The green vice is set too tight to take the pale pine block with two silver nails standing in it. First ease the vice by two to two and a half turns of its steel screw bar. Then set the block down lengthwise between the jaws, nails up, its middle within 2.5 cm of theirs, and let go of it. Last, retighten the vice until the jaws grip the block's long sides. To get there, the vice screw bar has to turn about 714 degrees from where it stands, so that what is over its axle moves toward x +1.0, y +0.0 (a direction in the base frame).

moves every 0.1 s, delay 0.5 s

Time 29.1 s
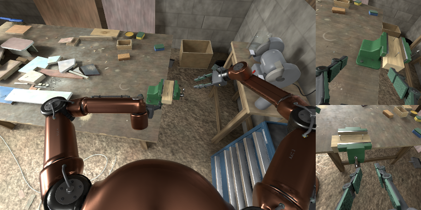C558 R563669401439572534515468594044e620603295 L483677369511562578599500485115e388629325

hold
hold
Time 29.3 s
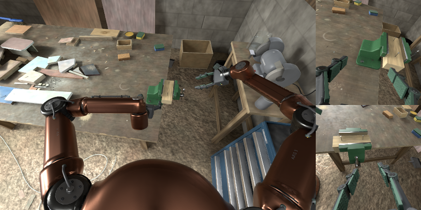C558 R564668401439572534515468594062e621601294 L483677369511562578599500485115e388629325

R500499500
hold
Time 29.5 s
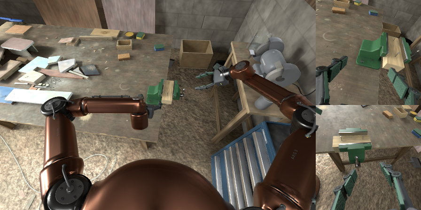C558 R564668401439572534515468594070e621601294 L483677369511562578599500485115e388629325

hold
R499499500
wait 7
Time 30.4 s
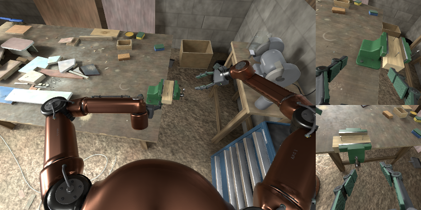C558 R563668401439572534515468594070e621601294 L483677369511562578599500485115e388629325

hold
hold
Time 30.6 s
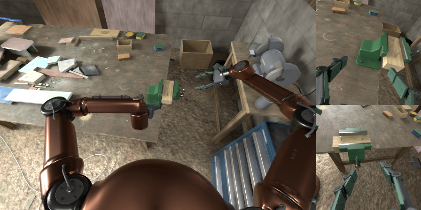C558 R564668401439572534515468594070e621601294 L483677369511562578599500485115e388629325

hold
hold
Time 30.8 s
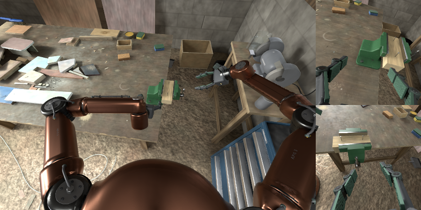C558 R563668401439572534515468594070e621601294 L483677369511562578599500485115e388629325

hold
hold
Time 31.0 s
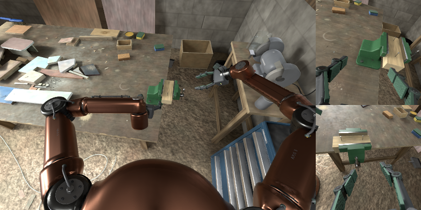C558 R563668401439572534515468594070e621601294 L483677369511562578599500485115e388629325

done
